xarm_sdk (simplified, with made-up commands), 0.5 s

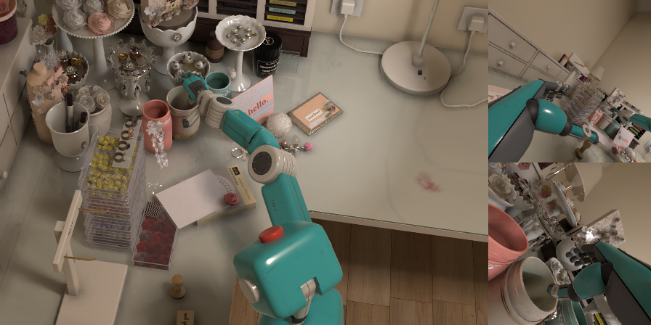R 375 -614 158, 35 -50 -79, 56 -57 60, 43, tips 10 4 82, 14 57 83, 2 57 82, -8 58 81, -18 57 72. L 321 69 179, -18 -97 16, -97 15 -17, 63, tips 10 8 81, 14 -69 82, 3 -70 83, -8 -70 80, -19 -69 68. Camera 143 682 1603, 3 -61 -79, -99 -13 6
right.set_servo_cartesian([374.5, -613.9, 157.9, 142.6, 4.5, 40.8])
right.set_gripper_position(573)
right.move_thumb(9.6, 4.4, 82.0)
right.move_index(13.7, 57.0, 82.6)
right.move_middle(2.3, 57.1, 82.4)
right.move_ring(-8.3, 57.9, 80.7)
right.move_little(-18.1, 56.8, 72.0)
left.set_servo_cartesian([321.3, 69.3, 179.1, -46.9, -76.7, 127.1])
left.set_gripper_position(850)
left.move_thumb(9.9, 7.6, 81.3)
left.move_index(13.9, -69.4, 82.1)
left.move_middle(2.6, -69.7, 82.7)
left.move_ring(-8.3, -70.2, 80.2)
left.move_little(-18.6, -68.7, 67.6)

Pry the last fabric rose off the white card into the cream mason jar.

right.set_servo_cartesian([352.4, -578.4, 166.1, 145.5, 10.4, 51.9])
right.set_gripper_position(578)
right.move_thumb(9.6, 4.5, 82.0)
right.move_index(13.8, 57.7, 82.6)
right.move_ring(-8.2, 57.9, 80.6)
right.move_little(-18.1, 57.0, 71.9)
left.set_servo_cartesian([321.0, 69.1, 179.2, -46.9, -76.7, 127.1])
